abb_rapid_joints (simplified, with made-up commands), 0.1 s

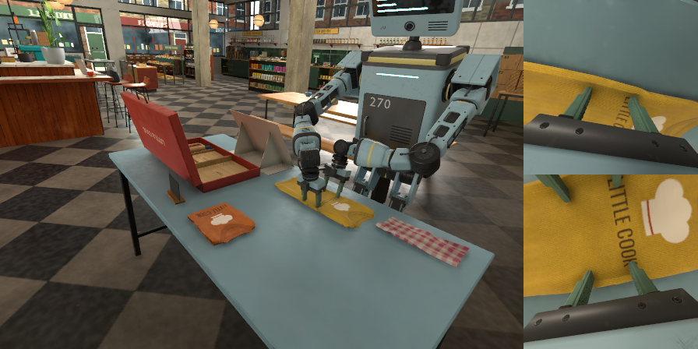R joints 69 11 -87 58 76 -80 -131, 463 -85 19, -21 1 -98, 4 100 0, 62. L joints 54 0 -90 86 -148 87 86, 329 -81 20, 22 0 -97, 3 100 0, 65. Torso joints 511. Base. Camera 1312 498 588, -63 -66 -41, -74 67 4
T_ROB_R: MoveAbsJ [69.0,11.4,-86.6,57.7,75.7,-80.1,-130.9], v10, fine, tool0;
T_ROB_R: g_MoveTo 62.3;
T_ROB_L: MoveAbsJ [54.1,0.3,-89.7,86.4,-148.0,86.7,85.8], v10, fine, tool0;
T_ROB_L: g_MoveTo 64.8;
Set_torso [510.9];
Set_base [0.0,0.0,0.0];

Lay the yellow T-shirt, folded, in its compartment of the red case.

T_ROB_R: MoveAbsJ [68.6,10.8,-86.7,56.3,75.5,-79.5,-131.6], v60, fine, tool0;
T_ROB_L: MoveAbsJ [53.8,0.2,-89.9,85.5,-148.2,86.0,85.7], v40, fine, tool0;
T_ROB_L: g_MoveTo 62.8;
Set_base [-0.2,0.1,0.0];
